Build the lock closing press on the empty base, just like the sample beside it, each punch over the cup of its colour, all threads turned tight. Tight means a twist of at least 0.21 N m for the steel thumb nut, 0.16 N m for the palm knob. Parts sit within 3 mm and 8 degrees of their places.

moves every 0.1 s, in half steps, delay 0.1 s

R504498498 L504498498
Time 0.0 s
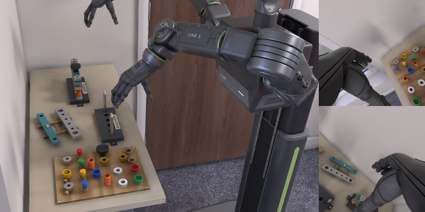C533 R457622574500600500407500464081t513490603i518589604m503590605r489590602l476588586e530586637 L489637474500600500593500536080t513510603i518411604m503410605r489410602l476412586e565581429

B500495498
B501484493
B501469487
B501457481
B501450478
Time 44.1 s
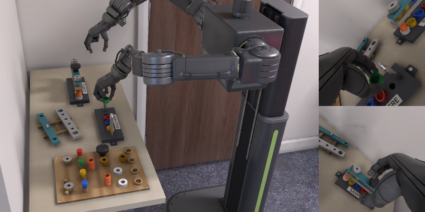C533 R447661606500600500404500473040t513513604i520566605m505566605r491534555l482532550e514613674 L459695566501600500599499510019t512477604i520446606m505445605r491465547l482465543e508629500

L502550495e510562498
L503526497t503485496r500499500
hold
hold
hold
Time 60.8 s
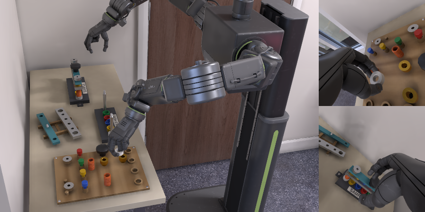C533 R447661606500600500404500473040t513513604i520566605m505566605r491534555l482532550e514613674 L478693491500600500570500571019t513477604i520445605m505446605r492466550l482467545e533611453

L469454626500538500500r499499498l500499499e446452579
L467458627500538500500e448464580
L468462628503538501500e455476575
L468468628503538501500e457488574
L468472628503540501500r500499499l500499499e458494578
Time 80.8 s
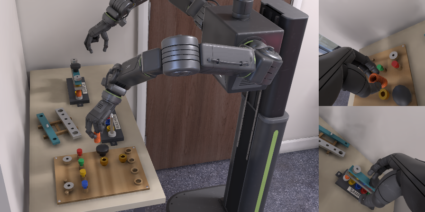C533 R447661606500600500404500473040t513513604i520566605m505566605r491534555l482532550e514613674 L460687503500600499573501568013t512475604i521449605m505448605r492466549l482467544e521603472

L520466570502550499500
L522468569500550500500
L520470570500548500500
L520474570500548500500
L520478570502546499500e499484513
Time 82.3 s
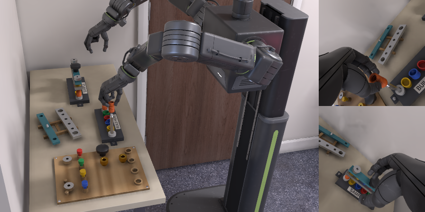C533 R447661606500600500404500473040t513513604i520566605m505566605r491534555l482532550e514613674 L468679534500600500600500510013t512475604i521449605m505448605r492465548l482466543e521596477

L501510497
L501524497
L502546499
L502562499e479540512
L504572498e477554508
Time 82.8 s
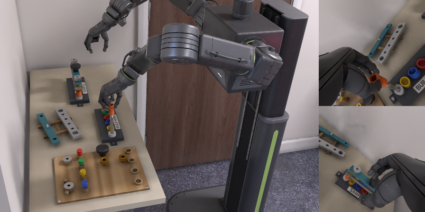C533 R447661606500600500404500473040t513513604i520566605m505566605r491534555l482532550e514613674 L468682534500600500600500510013t513474604i521449605m505448605r492465547l482465542e519599477

L504574498e480570496
L504568498e483572492
L503560497
L503544497
L502530499t502489497i498507498m500505498
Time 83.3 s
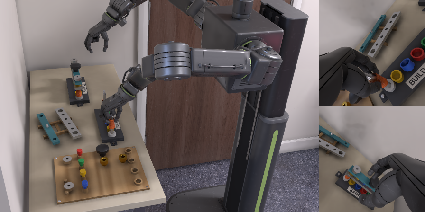C533 R447661606500600500404500473040t513513604i520566605m505566605r491534555l482532550e514613674 L468697534500600500600500510013t513474604i521449605m505448605r492465547l482465542e515611477

Lt501496499i499502499m500502499
L502502499t500501500i500499500m500499500
Lt500501500
Lt500501500i500498500m500498500
Lt500502500i500498500m500497500
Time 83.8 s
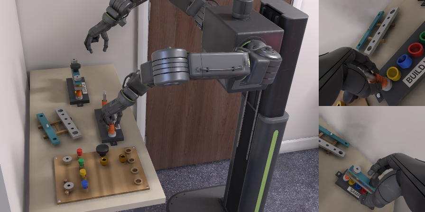C533 R447661606500600500404500473040t513513604i520566605m505566605r491534555l482532550e514613674 L467701534500600500600500510017t512476604i521447606m505447605r492465547l482465542e515614477

Lt500504500i500494500m500495500r500500501l500500501
Lr500502503l501502502
Lt500502500i499496500r500501505l500501503
L504496498i499499500r500501503l501502504
L504484498r500500502l500501505
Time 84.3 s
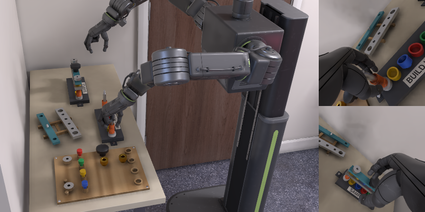C533 R447661606500600500404500473040t513513604i520566605m505566605r491534555l482532550e514613674 L467701534500600500600500510026t512480604i521441606m505442605r492466550l482466544e515614477

L502466499r500500502
L502442499
L502428499r500500502e514446498
L500432504499500498500l500500501e512452501
L496448511500498496500r500500502
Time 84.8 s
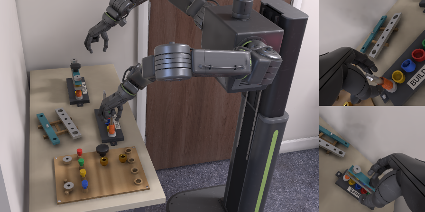C533 R447661606500600500404500473040t513513604i520566605m505566605r491534555l482532550e514613674 L467693534500600500600500510026t512480604i520441606m505441605r492466553l482467549e516609476

L485478526502496486500e490504517
L474504540506494475500e477530532
L466530552509494465500e467552548
L464542556511492460500
L469550549510492463500
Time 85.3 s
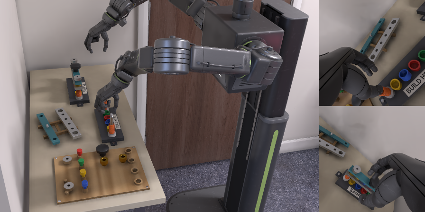C533 R447661606500600500404500473040t513513604i520566605m505566605r491534555l482532550e514613674 L464689540512599502598488513026t512480604i520441606m505441605r492466555l482468550e514609481

L478550538509492467500t500503500i500497500m500497500
L488544523507496477500
L496534511505498487500
L500520504
hold
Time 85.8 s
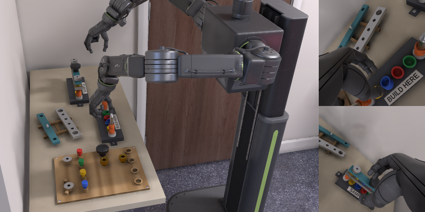C533 R447661606500600500404500473040t513513604i520566605m505566605r491534555l482532550e514613674 L460699548534594509592465515031t512483604i520439606m505439605r492466555l482468550e509621491

L502502499
hold
hold
L505508498
L509518500
L514530502
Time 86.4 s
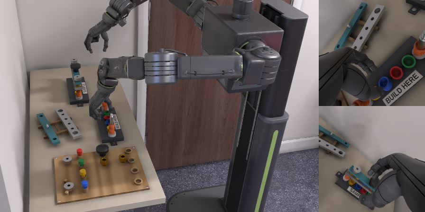C533 R447661606500600500404500473040t513513604i520566605m505566605r491534555l482532550e514613674 L460700548535593509592464515032t512483604i520438606m505438605r492466555l482468550e509622491

L517536503t500497500i500504500m500503500
L516534502t500495500i500506500m500505500
L513524501i500506500m500505500
L509512500t500496500i500507500m500505500
Lt500496500i500507500m500505500
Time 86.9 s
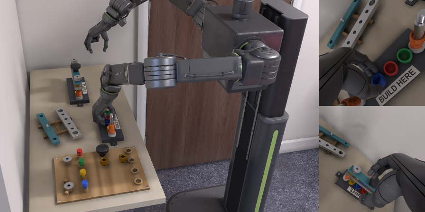C533 R447661606500600500404500473040t513513604i520566605m505566605r491534555l482532550e514613674 L462707549534593509592464515023t512479604i520444606m505443605r492466555l482468550e509626491

Lt501499500i500503499m500501500
Lt501492498i499503498m500502498r500500499l501500499
Lt502486496i499505497m500505497r500500497l501500498
Lt502484496i499507498
Li499508498m499507498l501500498
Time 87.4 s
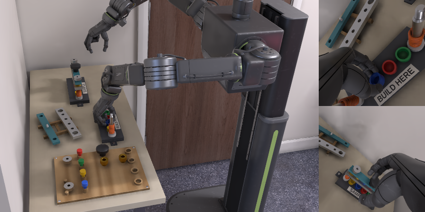C533 R447661606500600500404500473040t513513604i520566605m505566605r491534555l482532550e514613674 L463708549535593509592464515020t513478604i520446605m506445605r492466554l482468549e509626491

L502496499t501486496r500500498l501500498
L502492499500498504500r500500498e501488506
L504490498499498507500r500500498l500500498e500488500
L504490500497500512500e502492495
L504492498496500515500r500500498l500500498e501502493
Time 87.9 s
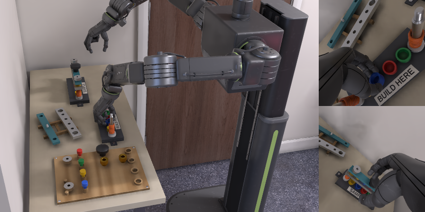C533 R447661606500600500404500473040t513513604i520566605m505566605r491534555l482532550e514613674 L463707549532594509593467516019t513477604i521447605m505445605r492466550l483467546e509625492

L504496500495500518500e503502492
L504498498495500518500
L506498499495500518500r499499499l500499499e501510493
L506496499495500518500
Re497500497 L506496499495500518500e502518490
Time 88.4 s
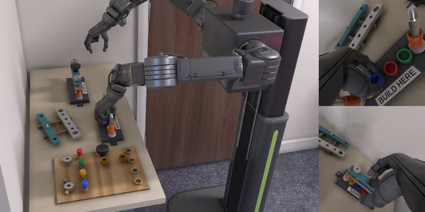C533 R447661606500600500404500473040t513513604i520566605m505566605r491534555l482532550e514613674 L463706549520598505596479517019t513477604i521447605m505445605r492466548l482467544e509625490

L504496500496500520500
L504498500495500518500t500486496r500499499l500499499
L504498500497500517500
L504498500497500512500
L504498500499500512500t501491498i499505499m501505499r500499499l500499500
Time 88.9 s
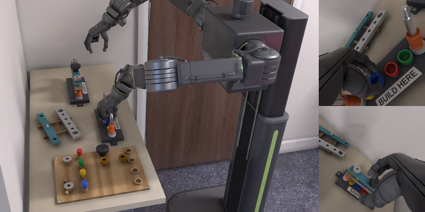C533 R447661606500600500404500473040t513513604i520566605m505566605r491534555l482532550e514614674 L463706549507600502598492517019t512477604i521447605m505445605r492465547l482466543e510627489

L504498500498500510500
L504498498498500510500m500505498
L504498500498500510500
L504498500498500510500
L504498500498500510500
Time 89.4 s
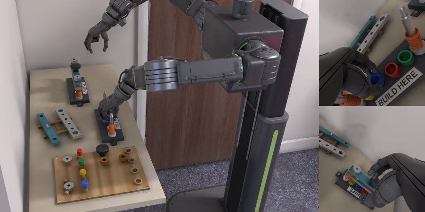C533 R447661606500600500404500473040t513513604i520566605m505566605r491534555l482532550e514614674 L463706549500600501598500517019t512478604i521447606m505445605r492464547l482465543e510627489

L504498498498500510500
L504498498497500508500
L504498498497500508500
hold
hold
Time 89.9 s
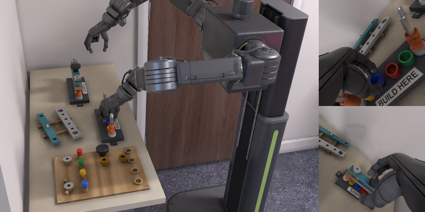C533 R447661606500600500404500473040t513513604i520566605m505566605r491534555l482532550e514614674 L463706549494600499598507517019t512478604i520447606m505445605r492464547l482465543e510627490

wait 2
L503502501
L503506501
L504510500
L504510498
L504512498
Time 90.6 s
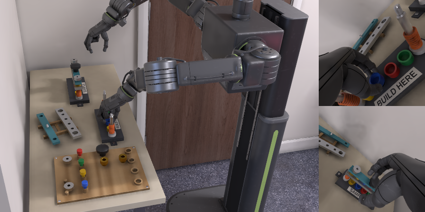C533 R447661606500600500404500473040t513513604i520566605m505566605r491534555l482532550e514614674 L463707549493600498598507517019t512478604i520447606m505445605r492464547l482465543e509628490

L502510499
L502508499
hold
hold
hold
R499496487 Lt501495499i499503499m500502499
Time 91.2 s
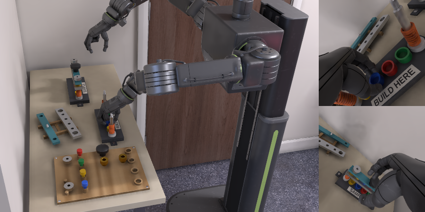C533 R447661606500600500404500473040t513513604i520566605m505566605r491534555l482532550e514614674 L463709549493600498598507517019t512478604i520447606m505445605r492464547l482465543e509630490

R493494475 L502498499t499500500i500501500m500501500
R486500460502498499500 Lt500501500i500499500m500499500
R485508452502496499500 L502496499t500501500i500498500m500498500
R484514450500496500500 L504484498t500502500i500497500m500497500
R485514452498494501500 L504466498t500499500i500500499m500501500e500474496
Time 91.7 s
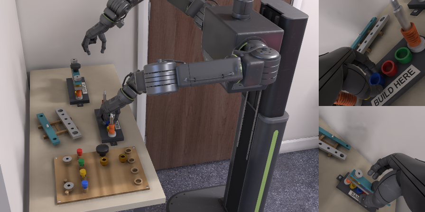C533 R445662601500600501404500472040t513513604i520566605m505566605r491534555l482532550e509611670 L463709549493600498598507517023t512480604i521445606m505443605r492464547l482465543e509630490

R486516454498494501500 L502432499t500505500i500494500m500495500r500500501l500500501e502454490
R487516456501494502500 L501404497t501505500i500492500m500495500r500501504l500502502e505434487
R487518456501494502500 L502390486t501504500i500493500m500495500r500501503l501503503e512428473
R486520458 L503394468499502498500r500502505l500501503e521428458
R486520458500494500500 L506418436501504497500r500500503l500500503e532442435
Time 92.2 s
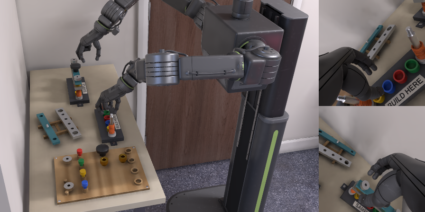C533 R441666591500600501405500468040t513513604i520566605m505566605r491534555l482532550e502608663 L463695549493600498598507518034t512484605i521437605m505438605r492465550l482467545e510620488

R486520458500494500500 L506444405500504496500i499500500r500499503l500500502e543460415
R487520456500494500500 L508476380502504495500r500500502e553480399
R487520456498494501500 L508502367502504495500l501500501e560494399
R487522457498494501500 L509524364500504496500l501500501e562506404
R486524458499494503500 L508536367500504496500r500500501l500500501e564514412
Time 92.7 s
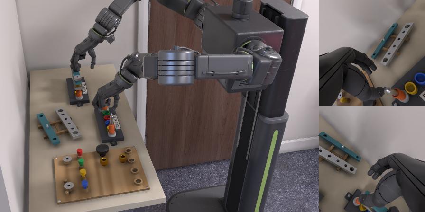C533 R437670582500600501407501464040t513513604i520566605m505566605r491534555l482532550e495608655 L464684530496600499599504515035t512485604i520437605m505437605r492466554l482467548e519611470

R482530449501492502500 L509546373500504496500l500500502e560520425
R477540434500490500500 L509552378500504496500r500501501
R471554416500488500500 L507554394500504496500
R466566405500486500500e451530401 L506552412
R463576403499486503500e454538393 L504544441
